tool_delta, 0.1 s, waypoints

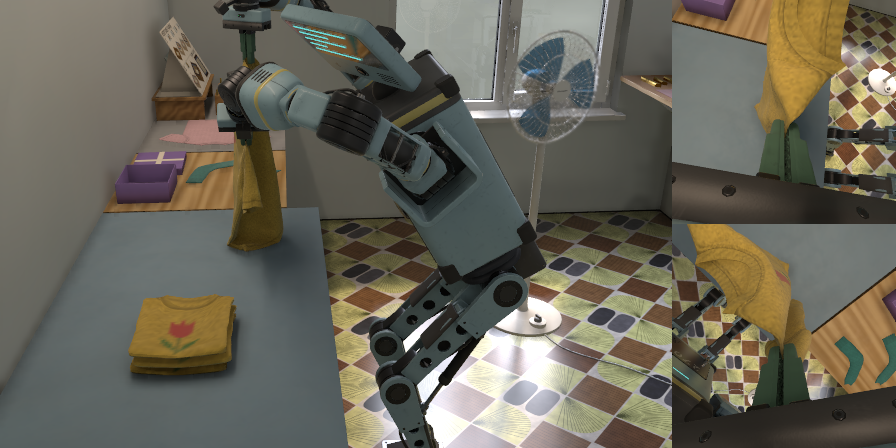R -218 365 1870, 0 100 1, -91 0 41, 2. L -208 509 1658, -5 73 68, 100 1 7, 2. Base. Camera 853, 0 40 92, 100 0 0

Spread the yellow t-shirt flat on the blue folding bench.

R488499500500500478501 L520509463499476501498 B500500500
